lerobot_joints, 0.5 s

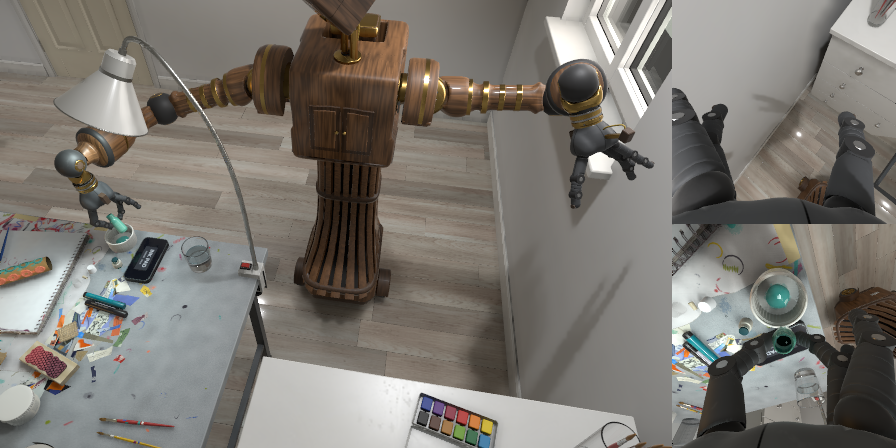R joints 13 71 75 -104 101 7, 444 -657 119, -2 14 -99, -94 35 7, 21, tips 0 -20 145, 23 78 145, 0 18 146, -23 78 145. L joints 38 94 108 -110 104 -54, 448 624 484, 45 46 -77, 55 -82 -17, 126, tips 0 76 145, 23 -102 129, 0 -74 147, -23 -102 129. Torso joints 658. Camera 1242 157 1179, -64 -10 -76, -16 99 1
{"right_j1.pos": 13.0, "right_j2.pos": 71.3, "right_j3.pos": 74.8, "right_j4.pos": -103.6, "right_j5.pos": 100.7, "right_j6.pos": 7.3, "right_grip.pos": 16, "right_thumb_x.pos": 0.0, "right_thumb_y.pos": -20.0, "right_thumb_z.pos": 144.6, "right_index_x.pos": 23.0, "right_index_y.pos": 77.9, "right_index_z.pos": 145.0, "right_middle_x.pos": 0.0, "right_middle_y.pos": 18.5, "right_middle_z.pos": 146.3, "right_ring_x.pos": -23.0, "right_ring_y.pos": 77.9, "right_ring_z.pos": 145.0, "left_j1.pos": 38.4, "left_j2.pos": 94.2, "left_j3.pos": 108.3, "left_j4.pos": -110.0, "left_j5.pos": 104.2, "left_j6.pos": -53.5, "left_grip.pos": 100, "left_thumb_x.pos": 0.0, "left_thumb_y.pos": 75.5, "left_thumb_z.pos": 145.0, "left_index_x.pos": 23.0, "left_index_y.pos": -102.5, "left_index_z.pos": 129.3, "left_middle_x.pos": 0.0, "left_middle_y.pos": -74.1, "left_middle_z.pos": 146.5, "left_ring_x.pos": -23.0, "left_ring_y.pos": -102.5, "left_ring_z.pos": 129.3, "t1.pos": 658.0}

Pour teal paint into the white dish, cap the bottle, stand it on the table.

{"right_j1.pos": 14.5, "right_j2.pos": 70.0, "right_j3.pos": 76.9, "right_j4.pos": -104.3, "right_j5.pos": 102.2, "right_j6.pos": 6.1, "right_grip.pos": 5, "right_thumb_x.pos": 0.0, "right_thumb_y.pos": -4.4, "right_thumb_z.pos": 138.8, "right_index_x.pos": 23.0, "right_index_y.pos": 78.8, "right_index_z.pos": 144.7, "right_middle_x.pos": 0.0, "right_middle_y.pos": -4.8, "right_middle_z.pos": 136.1, "right_ring_x.pos": -23.0, "right_ring_y.pos": 78.8, "right_ring_z.pos": 144.7, "left_j1.pos": 37.0, "left_j2.pos": 93.6, "left_j3.pos": 108.9, "left_j4.pos": -105.3, "left_j5.pos": 101.5, "left_j6.pos": -53.8, "left_grip.pos": 87, "left_thumb_x.pos": 0.0, "left_thumb_y.pos": 63.5, "left_thumb_z.pos": 145.0, "left_index_x.pos": 23.0, "left_index_y.pos": -102.3, "left_index_z.pos": 128.6, "left_middle_x.pos": 0.0, "left_middle_y.pos": -61.5, "left_middle_z.pos": 146.6, "left_ring_x.pos": -23.0, "left_ring_y.pos": -102.3, "left_ring_z.pos": 128.6, "t1.pos": 657.3}
